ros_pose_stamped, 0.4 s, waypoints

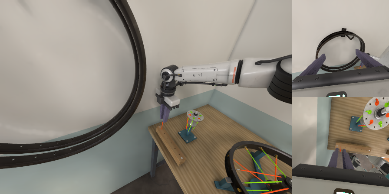R 540 -75 989, 0 0 -100, -89 -46 0, 18. L 74 289 1564, 93 14 -34, 23 -94 26, 128. Base. Head 3 34. Camera 158 4 1392, 82 4 -57, 5 -100 0
right_pose: {position: {x: 0.5405, y: -0.0753, z: 0.9890}, orientation: {x: 0.856, y: -0.518, z: 0.000, w: 0.001}}
right_gripper: {position: 0.0175}
left_pose: {position: {x: 0.0735, y: 0.2894, z: 1.5637}, orientation: {x: 0.801, y: 0.172, z: 0.572, w: 0.038}}
left_gripper: {position: 0.1280}
base: {forward: 0.0000, left: 0.0000, turn_left: 0.000}
head: {pan: 0.049, tilt: 0.601}

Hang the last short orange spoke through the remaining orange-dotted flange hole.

right_pose: {position: {x: 0.5404, y: -0.0751, z: 0.9922}, orientation: {x: 0.856, y: -0.517, z: 0.000, w: 0.000}}
right_gripper: {position: 0.0001}
base: {forward: -0.0001, left: 0.0000, turn_left: 0.000}
